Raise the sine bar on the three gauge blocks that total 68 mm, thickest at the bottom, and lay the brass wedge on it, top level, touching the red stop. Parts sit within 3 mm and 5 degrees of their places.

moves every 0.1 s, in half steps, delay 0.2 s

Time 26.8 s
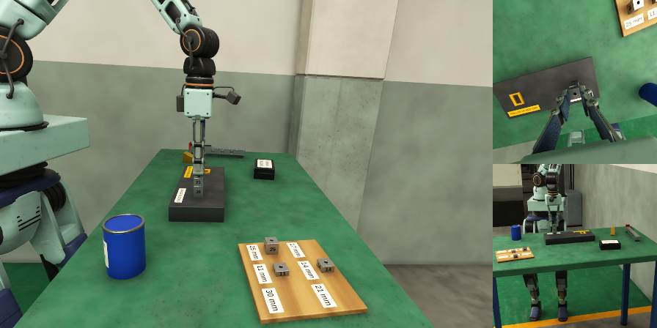C517 R476555427500600501508501400023e414426447

R500506500
R500500500
hold
hold
hold
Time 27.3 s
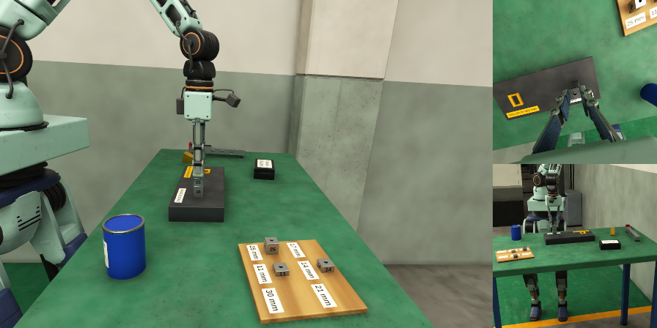C517 R476556427500600501508501400023e415426447

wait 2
R500498500500500500513
hold
R500498500
R500496500500500500515
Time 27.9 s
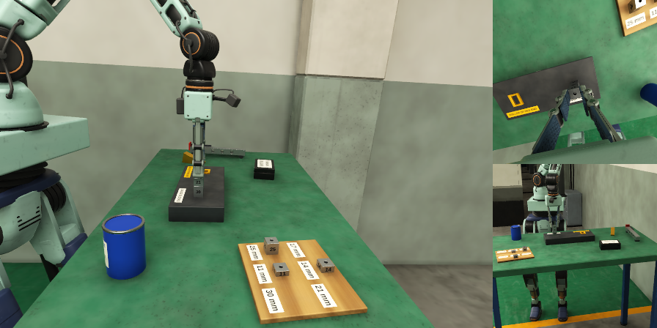C517 R476556427500600501508501400029e415426447

R499478502
R499460510
R501456542
R503466573
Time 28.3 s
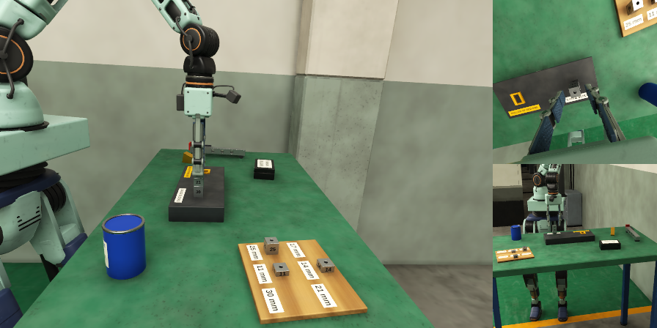C517 R476553427500600501508501400050e414425446

R503484596
R503498604500502500500e481516547
R502508606500504500500
R502512608500504500500
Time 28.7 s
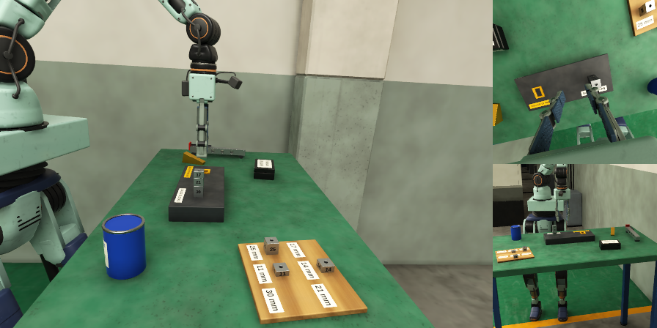C517 R475547443500600501508501400050e407423450

R502512606
R502512606500504500500
R502512606e491532547
R505512605502502499500e491534547
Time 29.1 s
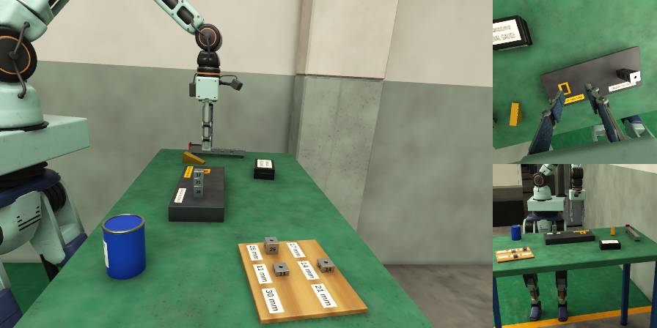C517 R475549467500600500506500400050e404429461

R502512606502502499500
R502512606502504499500
R503512604
R505512605500502500500
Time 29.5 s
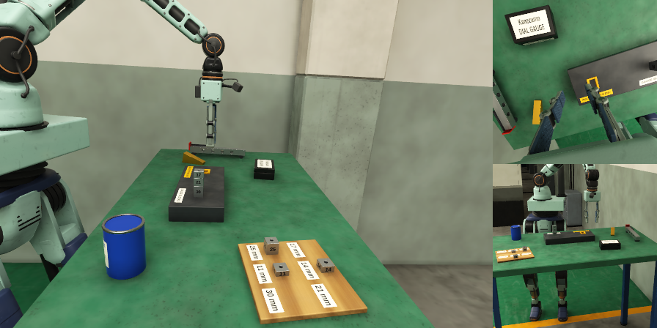C517 R475552490500600500503500400050e402436471

R504514609500504500500e503554542
R502514606502504499500e504556540
R502512606
R505512605502502499500
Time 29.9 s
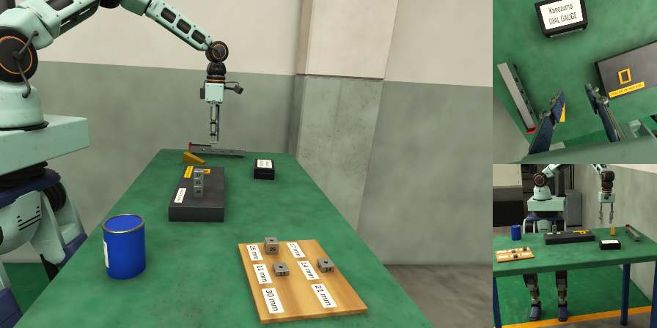C517 R475554514500600499500499400050e403447480

R505516605502504499500
R503520602
R503520588
R504522569
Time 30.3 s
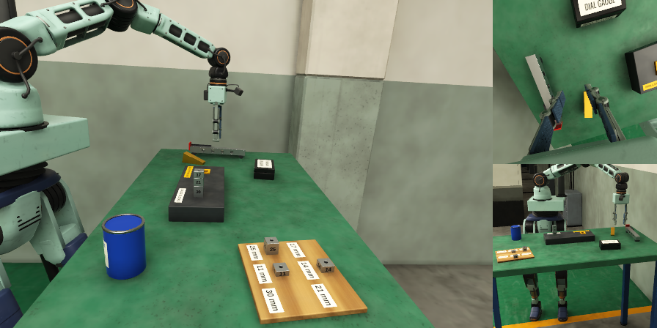C517 R475557537500600499498499400050e406461487

R503522544
R502520523
R502510509
R501502502502502501500
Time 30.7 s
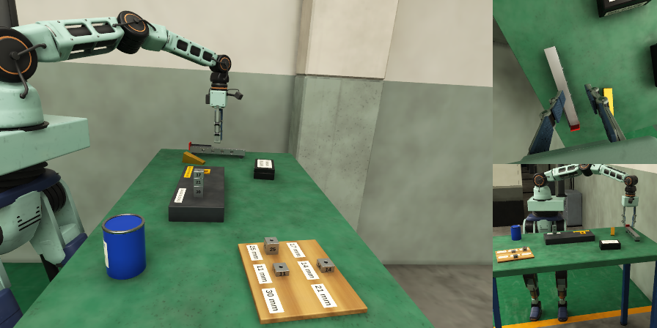C517 R475562550500600499498499400050e413476490

hold
R502500501500500500500
hold
hold
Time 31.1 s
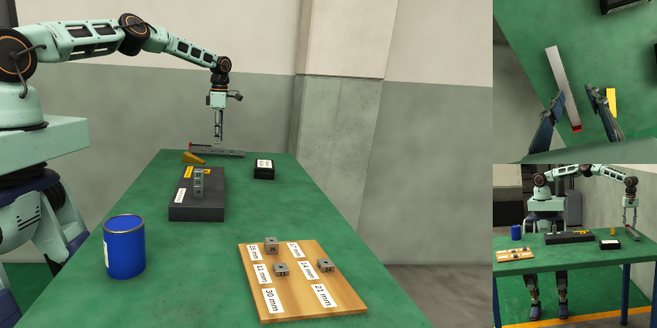C517 R475563550500600500498500400050e414478490

hold
B499505500
B497513500
B495518500
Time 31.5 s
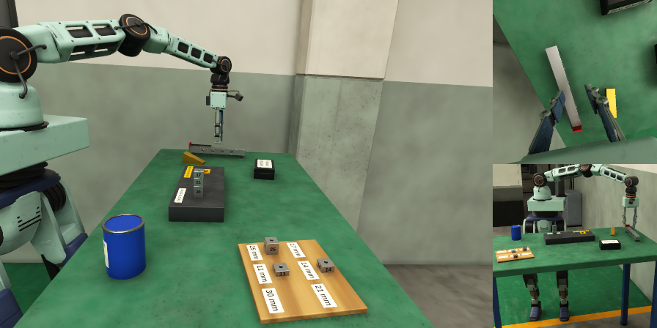C517 R475563550500600500498500400050e414478490

B495518500
B497511500
hold
hold
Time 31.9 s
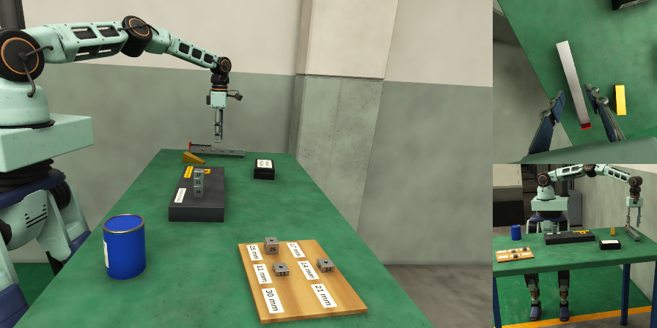C517 R475563558500600500498500400050e413478496

hold
R500500500
hold
hold
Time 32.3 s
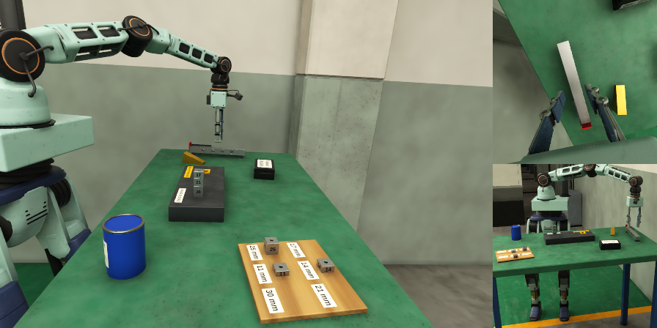C517 R475563558500600500498500400050e413478497

R497520497
R495542495
R495554495
R497552497
R498540499
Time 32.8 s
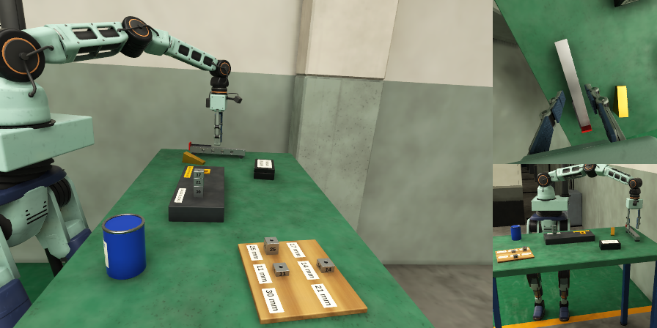C517 R474567557500600500498500400050e413479498

R500526500500500500470
R500512500
hold
hold
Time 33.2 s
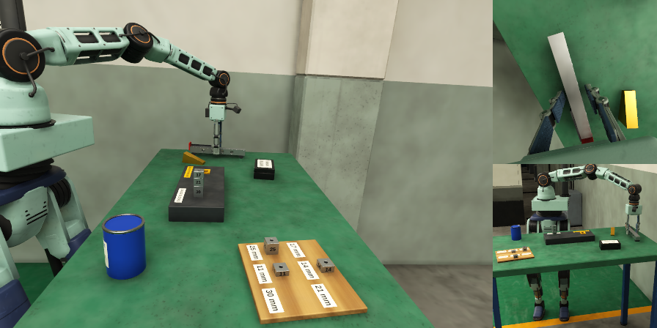C517 R474576557500600500498500400049e413483498

hold
hold
hold
R501480498
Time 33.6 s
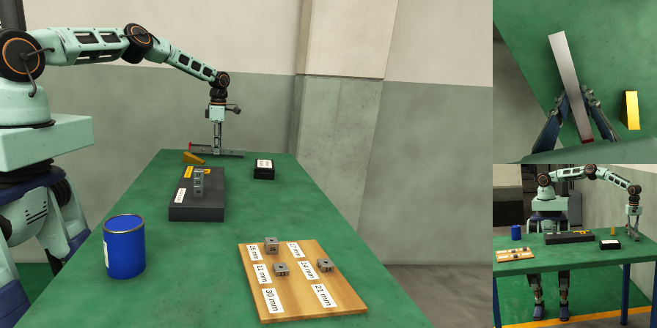C517 R474577557500600500498500400028e413483499

R500458494
R501432482500504500500
R499416458501510498500
R499428427500522494500e448406492
R497446406498536491500
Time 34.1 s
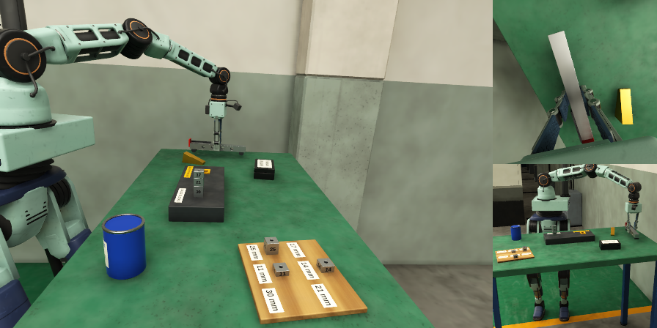C517 R474571555499600499497499400028e411477498

R496460393497544489500
R497466396497546489500
R497472396494546490500
R498474394492548492500e462468494
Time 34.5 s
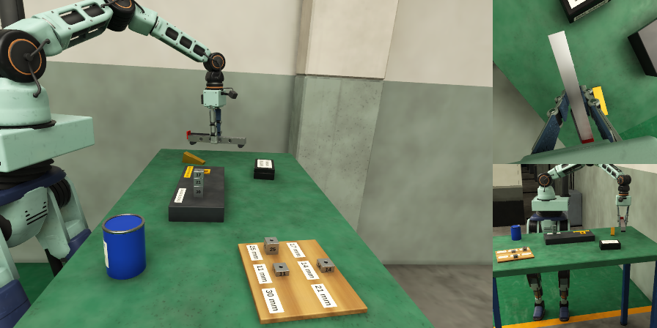C517 R474560536506600499472500404028e400458495

R498474392492548492500
R498474394492548490500
R495474395492548492500
R498474394489548493500
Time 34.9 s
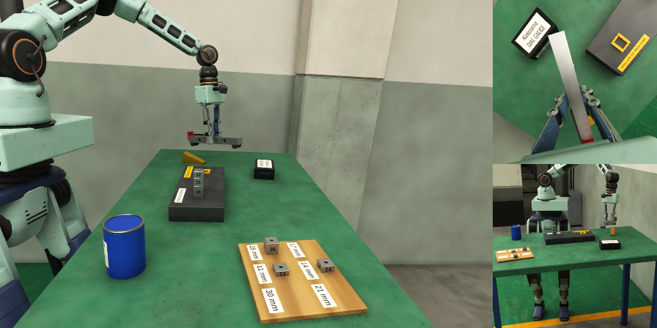C517 R474556513511599492440500420028e391449493

R497474396489546493500e486502505
R498474394489548493500
R498476394487548494500
R497478396486546496500
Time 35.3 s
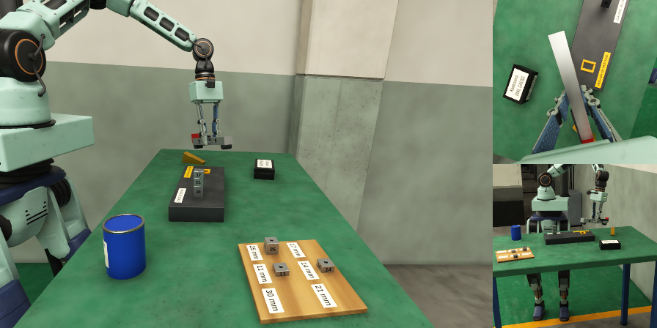C517 R474552491512598481415500447028e387447492

R497480396488542497500
R496484399490536497500
R497494410492526500500e525510500
R497504433496512501500e521508499
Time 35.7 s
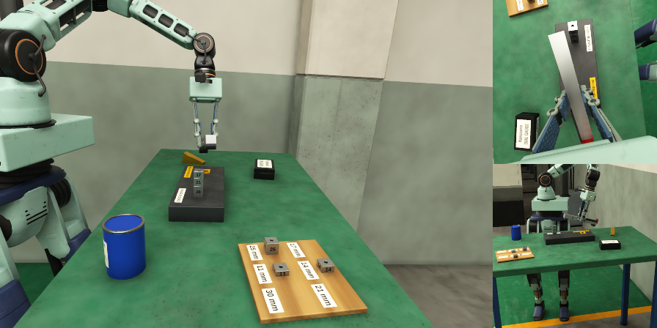C517 R474549468506595470402500480028e388448493

R497512464498504499500
R497514489
R498510501
R501500502
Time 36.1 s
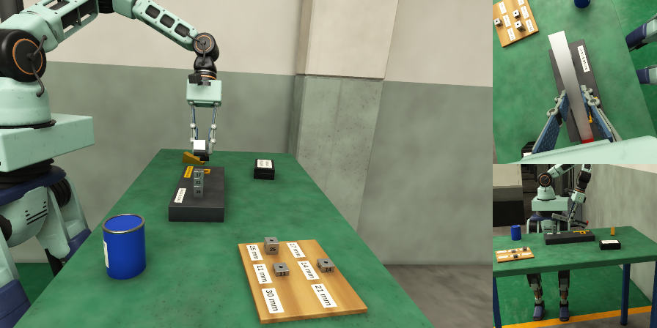C517 R474551452502594467400500493028e393449492

hold
hold
hold
R499502504
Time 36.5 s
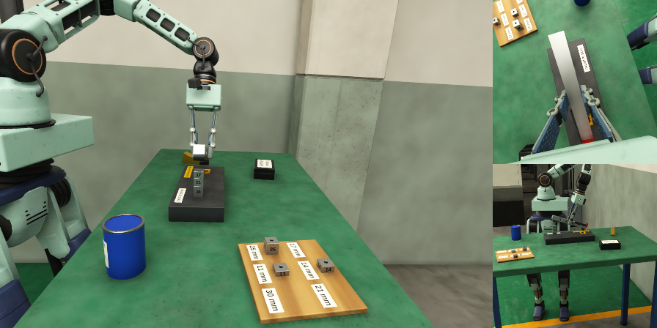C517 R474553452502594466400500493028e394450493

R499510504
R499514504
R498512501499500502500
R498506501
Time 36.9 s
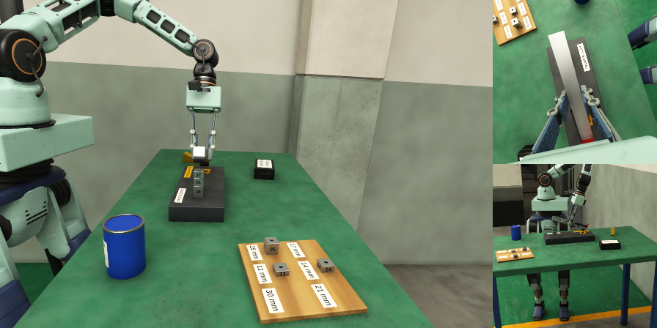C517 R474555453502594466400500492028e394451493

R499502502
R500500500
R500500500
R500498500
